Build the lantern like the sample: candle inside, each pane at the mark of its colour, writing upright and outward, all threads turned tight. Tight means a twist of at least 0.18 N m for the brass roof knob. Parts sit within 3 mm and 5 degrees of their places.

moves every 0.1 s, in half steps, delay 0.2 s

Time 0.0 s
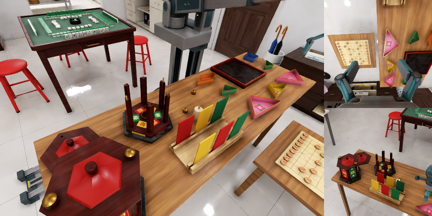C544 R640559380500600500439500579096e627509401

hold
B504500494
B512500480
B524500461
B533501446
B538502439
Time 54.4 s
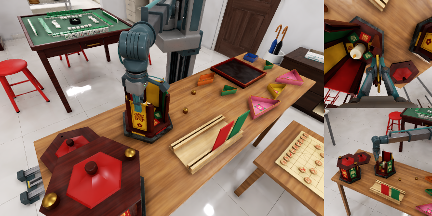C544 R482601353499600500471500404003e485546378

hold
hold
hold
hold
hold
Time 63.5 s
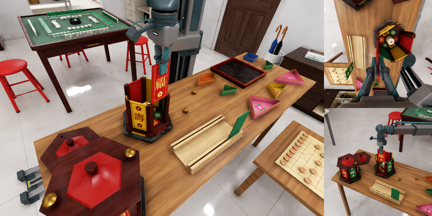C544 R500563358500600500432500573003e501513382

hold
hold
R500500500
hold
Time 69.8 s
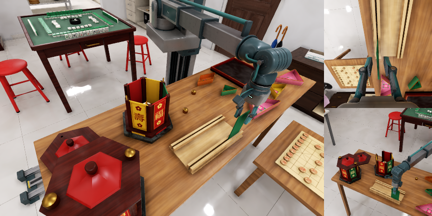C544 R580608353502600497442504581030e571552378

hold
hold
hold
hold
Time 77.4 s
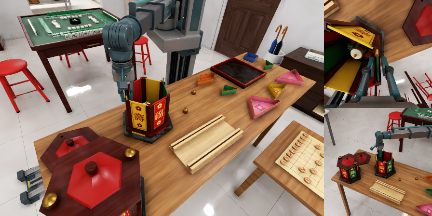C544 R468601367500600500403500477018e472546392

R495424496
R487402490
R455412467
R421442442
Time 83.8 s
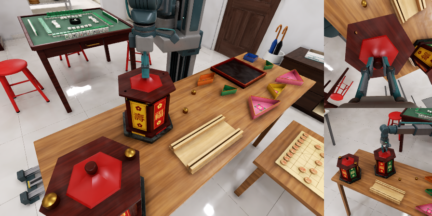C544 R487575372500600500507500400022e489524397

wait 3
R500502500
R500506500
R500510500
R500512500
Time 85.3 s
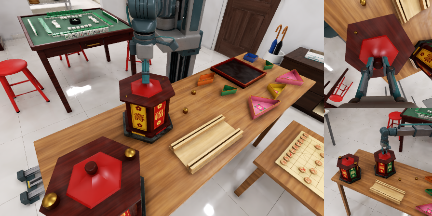C544 R487581372500600500507500400022e489529397

hold
hold
R500502500500500500518
hold
hold
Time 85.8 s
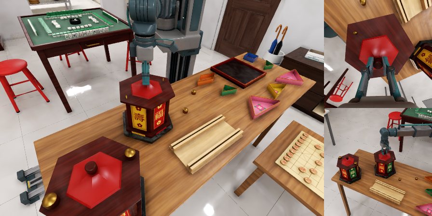C544 R487582372500600500507500400022e489530397

hold
hold
hold
hold
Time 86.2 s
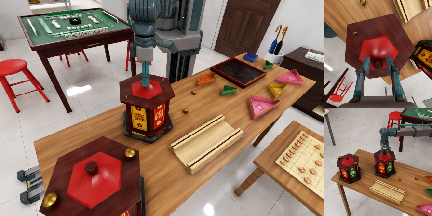C544 R487582372500600500507500400040e489530396

hold
R500482500
R504462502500498500512
R520444510500486500500
R544444519500474500500
R578480534500458500500
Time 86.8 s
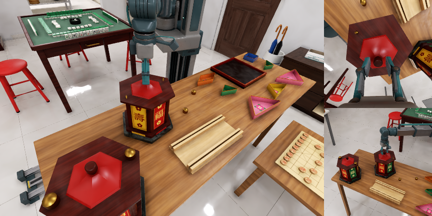C544 R487579372500600500508500400043e489528397

R607520545500446500500
R628554553500436500500
R633566557500430500500
R633574557500424500500
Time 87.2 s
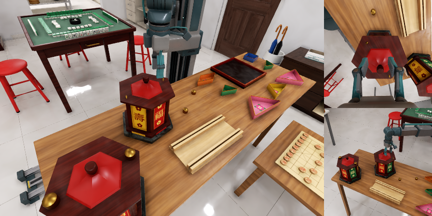C544 R500576377500600500531500405052e498524401

R628582556500420500500
R615598549500416500500
R596618540502416499500
R567636529502422499500
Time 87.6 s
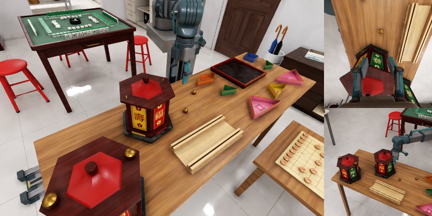C544 R522589387500600500568500427052e517535410

R542646519502430499500
R522640509499444498500
R508624504499460498500
R503596500499476498500
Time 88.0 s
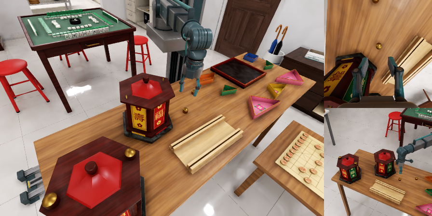C544 R533611391500600501593501463052e529553415

R500568500
R500538500
R500518500
hold
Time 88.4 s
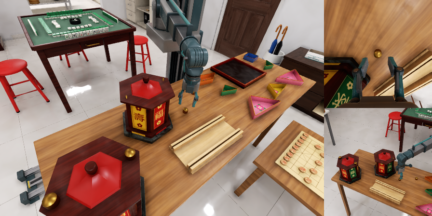C544 R534627391500600500597500477052e529568416

hold
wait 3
R498518501
R498534501
R500548500
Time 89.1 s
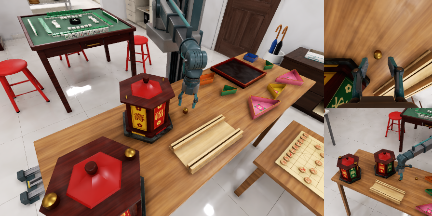C544 R534628391500600500597500477052e529570416

R500548500
R500534500
R500518500
hold
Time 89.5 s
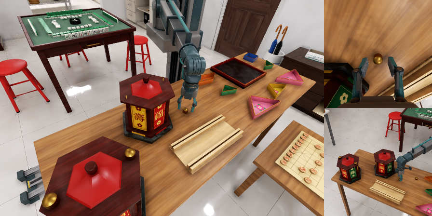C544 R534635391500600500597500477052e529576416

R500502500500500500460
R500500500500500500460
R500500500500500500460
R500500500500500500460
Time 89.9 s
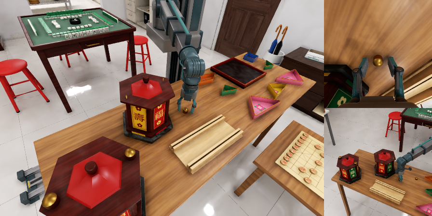C544 R534637391500600500597500477052e529577416

R500500500500500500460
hold
hold
hold
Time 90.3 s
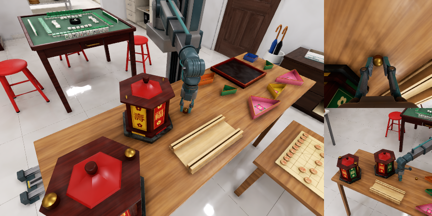C544 R534637391500600500597500477025e529577416

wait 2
R500480500
R500458500
R500418500
R500386500500502500500
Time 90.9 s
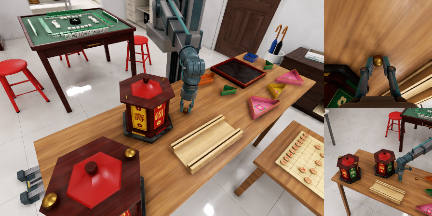C544 R534636391500600500597500477025e529577416

R495358496
R488344494500504500500
R472340486501506502500
R457342477501506502500
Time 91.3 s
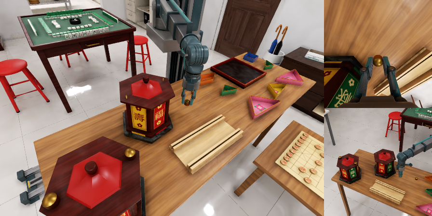C544 R534620391500600500597500476025e529563416

R435352464500506500500
R417366453500506500500
R397384443500506500500
R382402434500506500500
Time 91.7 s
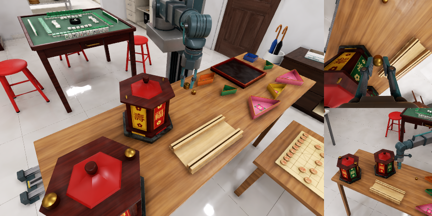C544 R528594388500600500596500473025e524541413

R372422427500506500500
R365436424500506500500
R361444422501506502500
R360448421501506502500
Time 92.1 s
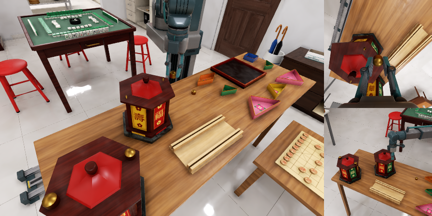C544 R509577378501600500595499470025e508525403

R358456422501506502500
R362472424
R389512439498504501500
R422552456498504501500
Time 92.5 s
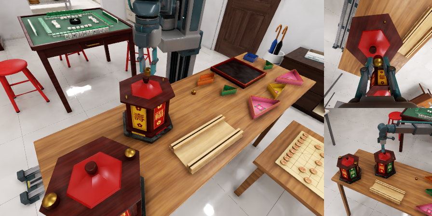C544 R486568365500600500594500466025e488517389

R460572477
R483566490
R496540498
R500520500
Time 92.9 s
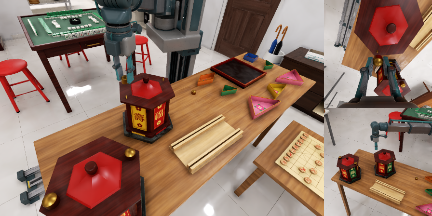C544 R471573357500600500593500464025e475521381

hold
hold
hold
hold
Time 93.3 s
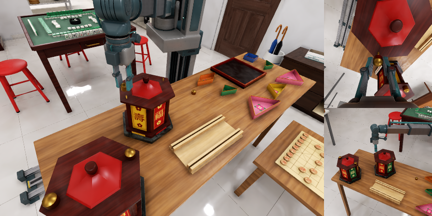C544 R470578357500600500593500464025e474526381

hold
R500502500
R500506500
R502512499
R502514499
R503514500
R501514502
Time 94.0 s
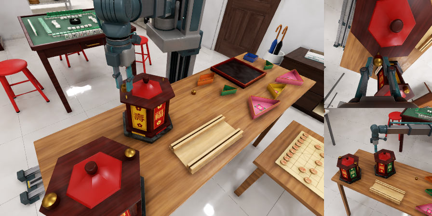C544 R470579357500600500593500464025e474527381

R500516500
R500516500
R500516500
R500514500
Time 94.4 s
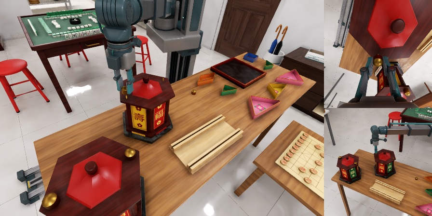C544 R471582357500600500593500464025e475529381

R500514500
R500514500
R500514500
R500514500
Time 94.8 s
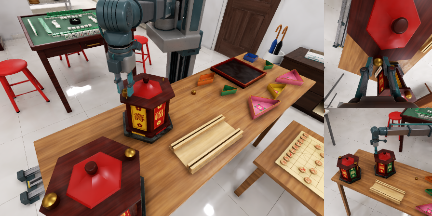C544 R471584357500600500593500464025e475531381

R500514500
R500510500
R500506500
R500500500
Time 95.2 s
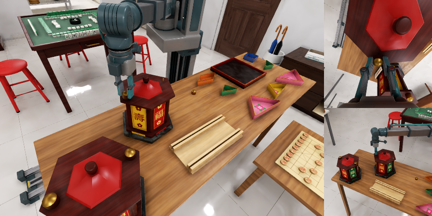C544 R471587357500600500593500464025e475534381

hold
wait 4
R501500502500524500500
R503500500500552500500
R503500500500590500500
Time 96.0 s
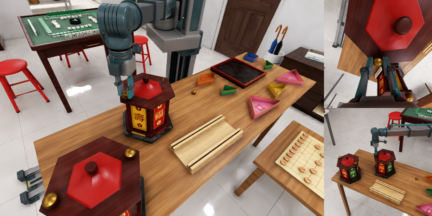C544 R471587357500600500593500464025e475534381

R501500502500618500500
R500500500500636500500
R500500500500644500500
R500500500500648500500
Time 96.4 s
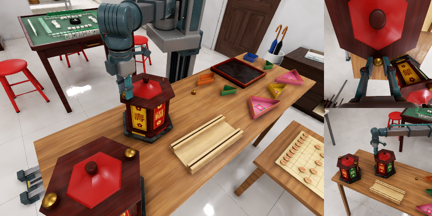C544 R471587357500600500564500423025e475534381

R503500500500648500500
R503500500500648500500
R503500500500648500500
R502500499500648500500
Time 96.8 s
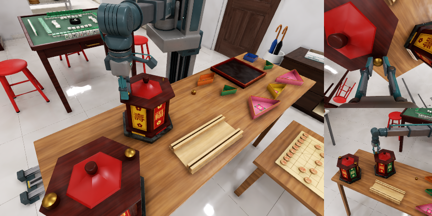C544 R471587357500600500486500401025e475534381

R500500500500648500500
R500500500500648500500
R502500499500648500500
R502500499500648500500
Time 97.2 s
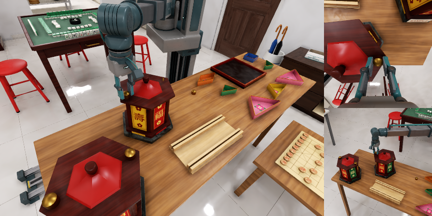C544 R471587357500600500417500444025e475534381

R502500499500648500500
R502500499500648500500
R500500500500648500500
R500500500500646500500
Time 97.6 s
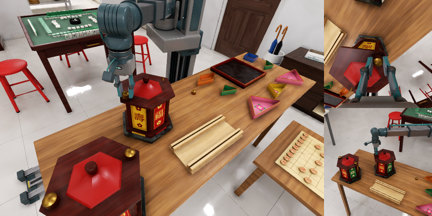C544 R471587357500600500403500524025e475534381

R500500500500646500500
R502500499500648500500
R502500499500648500500
R502500499500648500500
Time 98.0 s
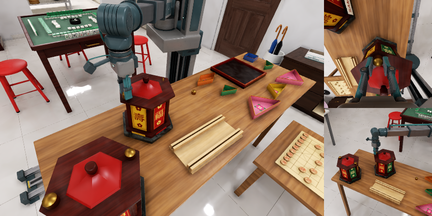C544 R471587357500600500452500588025e474534381

R500500500500648500500
R500500500500648500500
R500500500500648500500
R500500500500648500500
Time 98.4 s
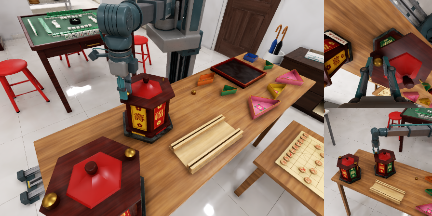C544 R471587357500600500533500594025e474534381

R501500502500644500500
R503500500500626500500
R503500500500596500510
R501500502500538500500
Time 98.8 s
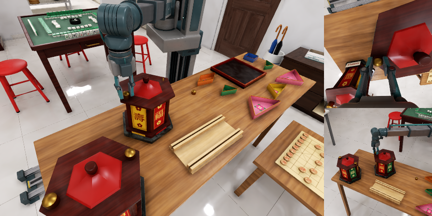C544 R471587357500600500592500539025e474534381

R500500500500480500500
R500500500500424500500
R500500500500386500500
R500500500500364500500
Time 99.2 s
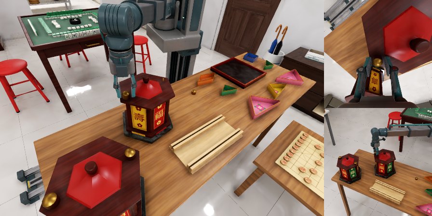C544 R471587357500600500598500521035e475534381

R500500500500356500500
R500500500500354500500
R500500500500352500500
R500500500500352500500
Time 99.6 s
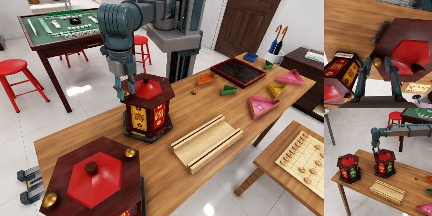C544 R471587357500600500557500582035e475534381

R500500500500352500500
R500500500500352500500
R500500500500352500500
R500500500500352500500
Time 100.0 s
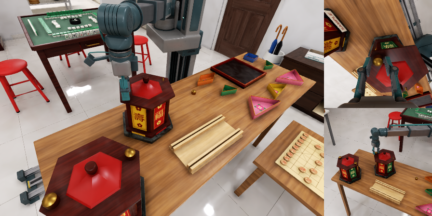C544 R471587357500600500478500597035e475534381

R500500500500352500500
R500500500500352500500
R500500500500352500500
R500500500500352500500
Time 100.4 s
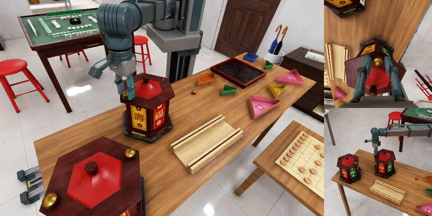C544 R471587357500600500412500548035e475534381

R500500500500354500500
R500500500500354500500
R500500500500352500500
R500500500500352500500
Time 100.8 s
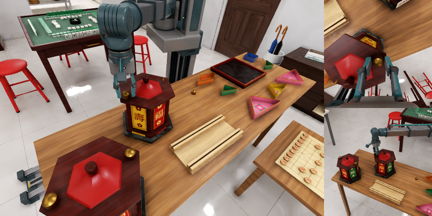C544 R471587357500600500405500468035e475534381

R500500500500352500500
R500500500500352500500
R500500500499352498500
R500500500499352498500
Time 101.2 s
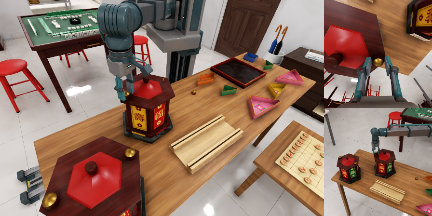C544 R471587357500600500461500408035e475534381

R500500500499352498500
R500500500498352501500
R500500500498356501500
R500500500500376500500
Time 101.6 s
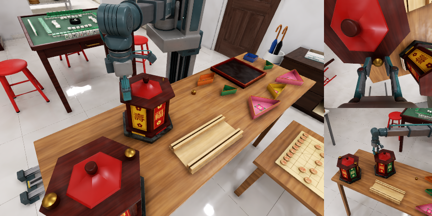C544 R471587357501600500542500409035e474534381

R500500500500400500500
R500500500500438500500
R500502500500468500500
hold
